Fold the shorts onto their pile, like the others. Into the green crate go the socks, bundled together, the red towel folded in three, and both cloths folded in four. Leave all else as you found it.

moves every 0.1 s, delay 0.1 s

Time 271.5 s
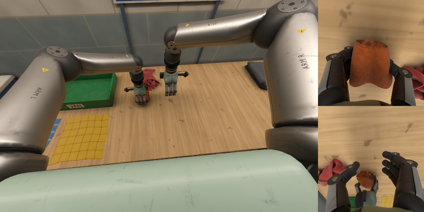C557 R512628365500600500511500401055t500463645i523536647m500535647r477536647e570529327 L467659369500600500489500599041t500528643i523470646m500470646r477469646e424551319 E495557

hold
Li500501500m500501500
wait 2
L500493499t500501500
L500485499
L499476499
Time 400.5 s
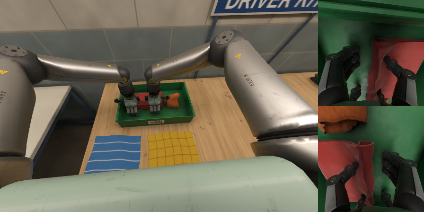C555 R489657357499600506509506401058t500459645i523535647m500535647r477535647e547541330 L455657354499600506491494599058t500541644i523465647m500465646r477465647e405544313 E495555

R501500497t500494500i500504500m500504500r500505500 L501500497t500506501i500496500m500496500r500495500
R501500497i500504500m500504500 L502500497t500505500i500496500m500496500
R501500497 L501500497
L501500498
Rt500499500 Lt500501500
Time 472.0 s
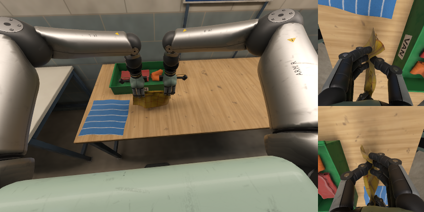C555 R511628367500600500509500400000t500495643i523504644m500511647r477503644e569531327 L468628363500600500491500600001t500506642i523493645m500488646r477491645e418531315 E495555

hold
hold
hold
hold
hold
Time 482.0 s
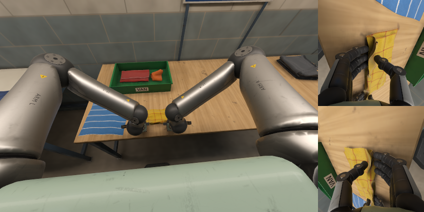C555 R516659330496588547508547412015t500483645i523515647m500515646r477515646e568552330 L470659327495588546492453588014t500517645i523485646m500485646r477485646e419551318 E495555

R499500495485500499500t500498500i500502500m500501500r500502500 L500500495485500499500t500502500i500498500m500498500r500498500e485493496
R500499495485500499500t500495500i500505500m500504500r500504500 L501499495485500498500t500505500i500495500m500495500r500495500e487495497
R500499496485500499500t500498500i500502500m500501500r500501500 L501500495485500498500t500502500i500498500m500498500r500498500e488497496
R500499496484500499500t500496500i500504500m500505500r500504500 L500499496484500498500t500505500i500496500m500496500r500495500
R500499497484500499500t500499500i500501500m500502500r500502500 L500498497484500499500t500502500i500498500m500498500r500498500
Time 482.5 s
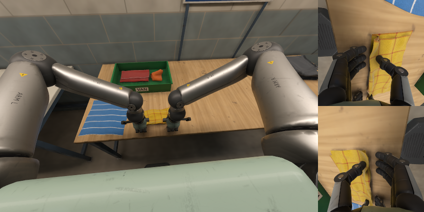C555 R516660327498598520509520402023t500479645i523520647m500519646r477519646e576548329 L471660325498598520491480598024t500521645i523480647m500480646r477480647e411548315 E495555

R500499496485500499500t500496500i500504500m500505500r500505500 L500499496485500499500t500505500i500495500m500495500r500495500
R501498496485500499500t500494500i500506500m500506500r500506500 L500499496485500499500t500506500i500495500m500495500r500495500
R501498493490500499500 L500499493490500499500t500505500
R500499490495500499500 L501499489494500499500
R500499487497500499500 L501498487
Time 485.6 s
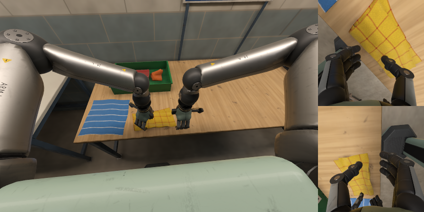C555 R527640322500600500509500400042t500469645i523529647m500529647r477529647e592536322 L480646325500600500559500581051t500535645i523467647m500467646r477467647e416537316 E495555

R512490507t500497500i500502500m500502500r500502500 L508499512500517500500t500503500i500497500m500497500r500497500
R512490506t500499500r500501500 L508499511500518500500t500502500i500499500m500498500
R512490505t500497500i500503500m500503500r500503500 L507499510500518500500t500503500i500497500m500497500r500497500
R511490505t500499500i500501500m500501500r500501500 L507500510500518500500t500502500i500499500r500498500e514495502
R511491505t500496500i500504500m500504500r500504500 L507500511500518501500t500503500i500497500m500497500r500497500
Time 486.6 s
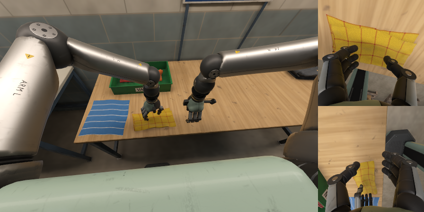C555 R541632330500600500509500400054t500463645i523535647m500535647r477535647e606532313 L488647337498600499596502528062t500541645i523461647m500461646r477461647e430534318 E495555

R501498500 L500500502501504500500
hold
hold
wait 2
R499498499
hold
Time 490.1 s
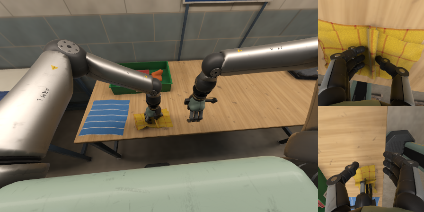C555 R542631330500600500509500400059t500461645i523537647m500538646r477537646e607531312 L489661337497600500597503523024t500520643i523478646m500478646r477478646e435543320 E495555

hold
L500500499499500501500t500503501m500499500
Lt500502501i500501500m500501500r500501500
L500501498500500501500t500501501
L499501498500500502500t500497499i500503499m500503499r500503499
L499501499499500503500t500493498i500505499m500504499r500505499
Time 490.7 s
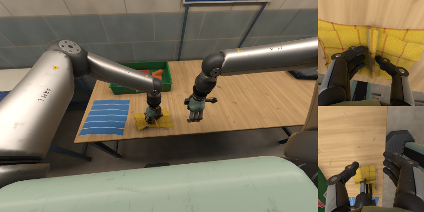C555 R542631330500600500509500400059t500461645i523537647m500538646r477537646e607531312 L489661337496600499597504523023t500520643i523478646m500479646r477478646e435543320 E495555

L499501499499500503500t500492498i500505499m500505499r500505499
L499500499500500503500i500504499
L499500498500500502500t500495499i500503499m500503499r500503499
Li500503500m500503500r500504500
Lt500497500i500503500r500503500
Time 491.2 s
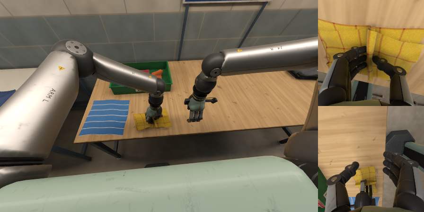C555 R542631330500600500509500400059t500461645i523537647m500538646r477537646e607531312 L489661336492600498597509523010t500512641i523484645m500484645r477483645e439544320 E495555

Lm500503500r500503500
Lt500497500i500503500m500503500r500503500
hold
Lt500497500i500503500m500503500r500503500
Lt500497499r500503499
Li500503499m500503499r500503499
Lt500497499m500503499
Lr500502500
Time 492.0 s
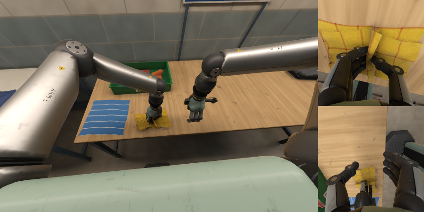C555 R542631330500600500509500400059t500461645i523537647m500538646r477537646e607531312 L489661336491600498597509523002t500508641i523490645m500488645r477489645e439544320 E495555

hold
hold
L499499500t500497499i500502500
Lm500503499
Lr500502499
L499500499t500496499m500504499
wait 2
Lr500502500
hold
Li500502499
hold
L499499499
L499494499
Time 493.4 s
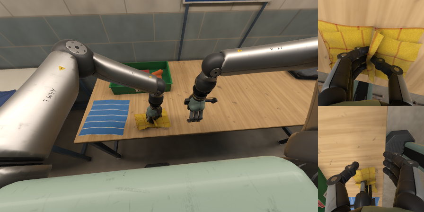C555 R542631330500600500509500400059t500461645i523537647m500538646r477537646e607531312 L489661337492600498597509523001t500507642i523491645m500488646r477490645e439544320 E495555

L499489499r500502499
L499482499i500502500m500505499
L499476499
L499474499500500499500t500496499
L499475499500499497500t500495498i500502499
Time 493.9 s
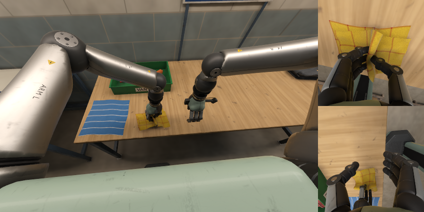C555 R542631330500600500509500400059t500461645i523537647m500538646r477537646e607531312 L489653337492600498597508523001t500507642i523491645m500488646r477491645e437539319 E495555

L498475499501499497500r500502499e488482496
L498475499501499497500i500502499
L499474499500499496500r500502500
L499475500500499496500
L499475501501498498500
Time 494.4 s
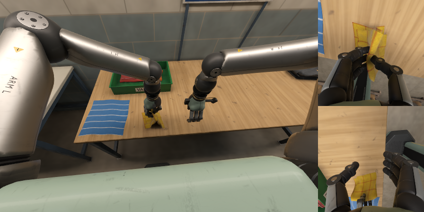C555 R542631330500600500509500400059t500461645i523537647m500538646r477537646e607531312 L489639337498600499597502524001t500507642i523492645m500488646r477492645e430529317 E495555

L497475501501496499500m500506498
L496475502500493499500r500502499
L495477504500492499500
L495483503500494500500
L496490501500497500500
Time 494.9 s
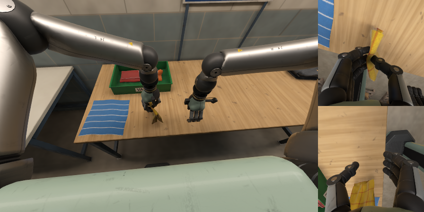C555 R542631330500600500509500400059t500461645i523537647m500538646r477537646e607531312 L488626339500600500594500534001t500507642i523492645m500488646r477492645e425522314 E495555

hold
L499498499
hold
hold
hold
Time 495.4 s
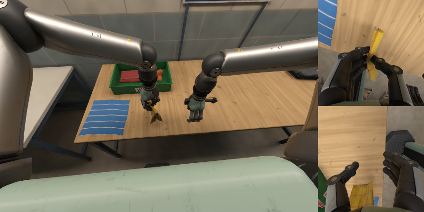C555 R542631330500600500509500400059t500461645i523537647m500538646r477537646e607531312 L487625339500600500593500536001t500507642i523492645m500488646r477492645e424521313 E495555

hold
hold
hold
hold
hold
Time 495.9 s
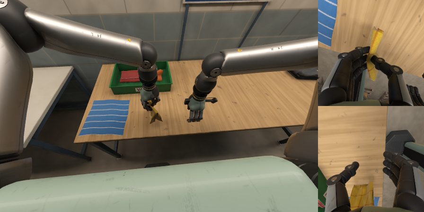C555 R542631330500600500509500400059t500461645i523537647m500538646r477537646e607531312 L487625339500600500593500536001t500507642i523492645m500488646r477492645e424521313 E495555

hold
hold
hold
hold
L498497501501497500500
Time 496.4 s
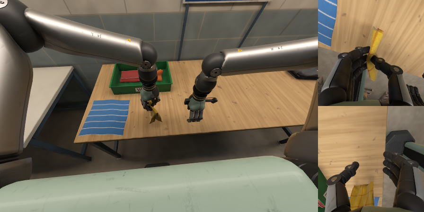C555 R542631330500600500509500400059t500461645i523537647m500538646r477537646e607531312 L487625339500600500593500536001t500507642i523492645m500488646r477492645e424521313 E495555

L496493503501494500500
L494489506502490499500
L492486508503487499500
L490486510504486499500
L491487510504486499500
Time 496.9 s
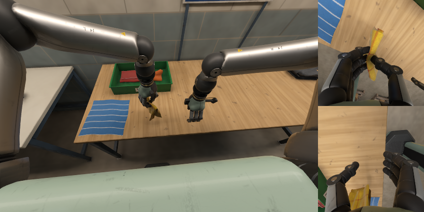C555 R542631330500600500509500400059t500461645i523537647m500538646r477537646e607531312 L484620343501600504586497551001t500507642i523492645m500488646r477492645e421519312 E495555

L491487511503485500500
L491487512503486500500
L491488512504486499500
L490489512504486499500e497495497
L490490513504486499500
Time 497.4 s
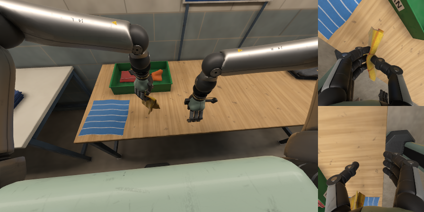C555 R542631330500600500509500400059t500461645i523537647m500538646r477537646e607531312 L480613350500599510569492572001t500507642i523492645m500488646r477492645e418517310 E495555

L491492514504486499500
L491492515504485499500
L490493515504486498500
L490493516504486497500
L490493516504486497500
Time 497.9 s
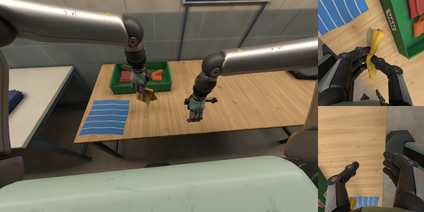C555 R542631330500600500509500400059t500461645i523537647m500538646r477537646e607531312 L475610359499599517547486587001t500507642i523492645m500488646r477492645e415516309 E495555

L489493517504486497500
L489494518504486497500
L490495519504486497500
L490495519504487497500
L489495519505487497500
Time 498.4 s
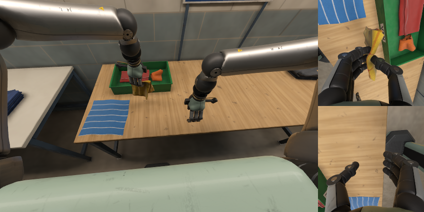C555 R542631330500600500509500400059t500461645i523537647m500538646r477537646e607531312 L469607369499597523522477595001t500507642i523492645m500488646r477492645e413517309 E495555

L489495520505486497500
L489496521504486497500
L490497521504487497500
L492498515503490498500
L495499509502494499500
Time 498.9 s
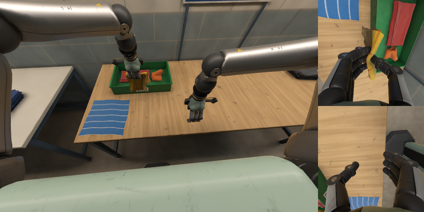C555 R542631330500600500509500400059t500461645i523537647m500538646r477537646e607531312 L464605381498595530495470595001t500507642i523492645m500488646r477492645e413520310 E495555

L498499503501497500500
L499499500
hold
hold
hold
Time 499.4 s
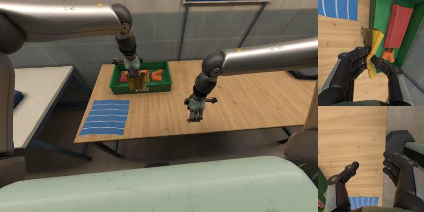C555 R542631330500600500509500400059t500461645i523537647m500538646r477537646e607531312 L463605383497595531492469595001t500507642i523492645m500488646r477492645e414520310 E495555

B501500500
B506500500
B514500500
B523500500
B531500500
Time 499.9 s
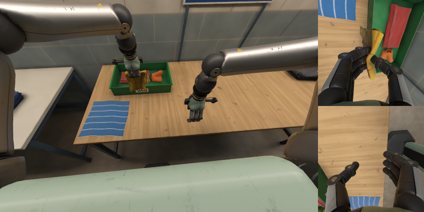C555 R542631331500600501509501400059t500461645i523538647m500538646r477537646e607531312 L463604384497595531492469595001t500507642i523492645m500488646r477492645e414521311 E495555

B538500500
B544500500
B547500499
B549500499
B551500500
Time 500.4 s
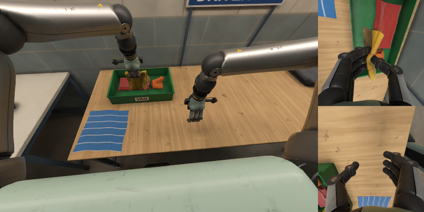C555 R542631330500600500509500400059t500461645i523538647m500538646r477537646e607531309 L463605383497595531492469595001t500507642i523492645m500488646r477492645e414521307 E495555

B551500500
B550500500
B547500500
R499499498 B542500500
B537500500
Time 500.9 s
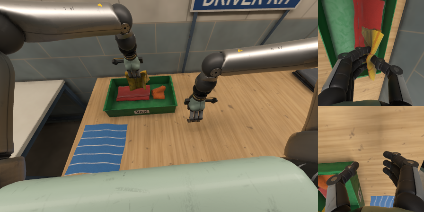C555 R542631330500600500509500400059t500461645i523538647m500538646r477537646e607531309 L463605383497595531492469595001t500507642i523492645m500488646r477492645e414520307 E495555

B530500500
B522500500
B515500500
hold
hold
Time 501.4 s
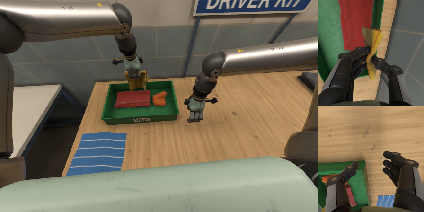C555 R542631329500600500509500400059t500461645i523538647m500538646r477537646e607531310 L463605382497595531492469595001t500507642i523492645m500488646r477492645e414520309 E495555

hold
hold
hold
hold
hold
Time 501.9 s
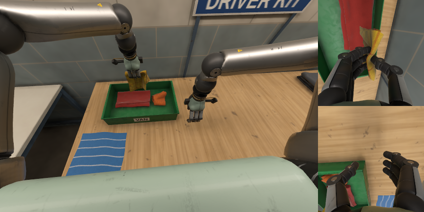C555 R542631330500600500509500400059t500461645i523538647m500538646r477537646e607531312 L463605383497595531492469595001t500507642i523492645m500488646r477492645e414520310 E495555

hold
hold
hold
hold
hold
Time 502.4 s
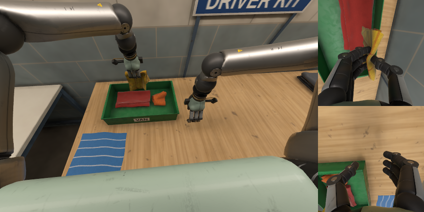C555 R542631330500600500509500400059t500461645i523538647m500538646r477537646e607531312 L463605383497595531492469595001t500507642i523492645m500488646r477492645e414520310 E495555

hold
hold
hold
hold
L499503501
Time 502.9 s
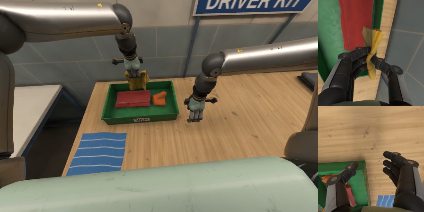C555 R542631330500600500509500400059t500461645i523538647m500538646r477537646e607531312 L463605383497595531492469595001t500507642i523492645m500488646r477492645e414520310 E495555

L498507504501500500500
L497512507
L497516508502500500500
L497518509
L497518509502500499500
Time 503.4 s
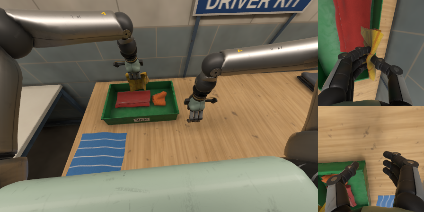C555 R542631330500600500509500400059t500461645i523538647m500538646r477537646e607531312 L462611387496595532492467594001t500507642i523492645m500488646r477492645e414524312 E495555

L498518508503500499500
L498519507504500500500
L498518507504500501500
L499518507505500500500
L499519502505500500500
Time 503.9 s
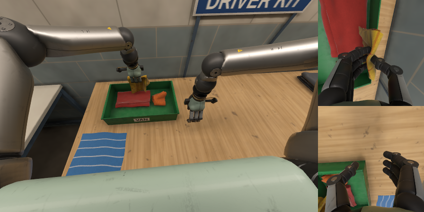C555 R542631330500600500509500400059t500461645i523538647m500538646r477537646e607531312 L461622392496593538492462592001t500507642i523492645m500488646r477492645e415530314 E495555

L499519496505500500500
L500516489504500500500
L500513484504500500500
L501512482504500500500
L501513481503500500500
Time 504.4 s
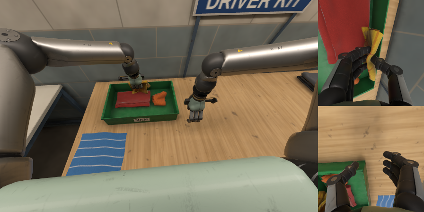C555 R542631330500600500509500400059t500461645i523538647m500538646r477537646e607531312 L461631388496589545492455589001t500507642i523492645m500488646r477492645e411536314 E495555

L501512481503500500500e497504500
L501512481503500500500
L501512481
L501512481502500501500
L501512482
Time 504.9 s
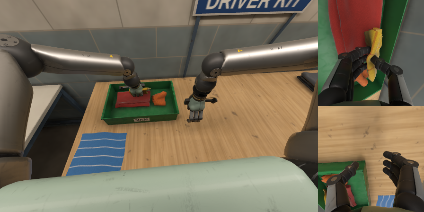C555 R542631330500600500509500400059t500461645i523538647m500538646r477537646e607531312 L462638379496587549492451587001t500507642i523492645m500488646r477492645e408538313 E495555

L501513482
L501513483
L501513483
L501514483
L501513484
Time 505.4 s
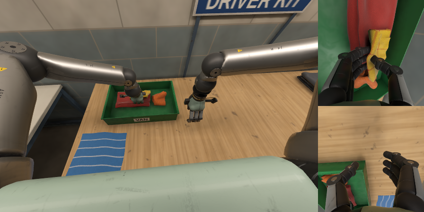C555 R542631330500600500509500400059t500461645i523538647m500538646r477537646e607531312 L463646369495586550492450586001t500507642i523492645m500488646r477492645e407542313 E495555

L501510488
L500506491
hold
L499500498
hold
